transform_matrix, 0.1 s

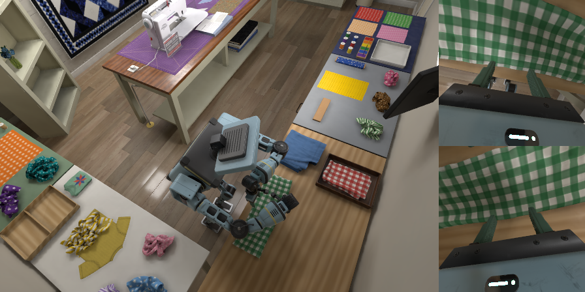R 529 -34 93, -24 0 -97, -1 100 0, 68. L 389 -33 91, 24 -1 -97, -1 -100 0, 68. Base. Camera 578 -605 1576, -33 46 -82, 87 49 -8
right matrix: -0.972 -0.006 -0.236 0.529 -0.007 1.000 0.001 -0.034 0.236 0.003 -0.972 0.093; gripper: 0.068
left matrix: 0.971 -0.012 0.240 0.389 -0.011 -1.000 -0.006 -0.033 0.240 0.003 -0.971 0.091; gripper: 0.068
base: 0.000 0.000 0.000

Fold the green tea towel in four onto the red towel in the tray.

right matrix: -0.972 -0.006 -0.236 0.530 -0.007 1.000 0.001 -0.034 0.236 0.002 -0.972 0.077
left matrix: 0.971 -0.012 0.241 0.391 -0.011 -1.000 -0.006 -0.033 0.241 0.003 -0.971 0.075
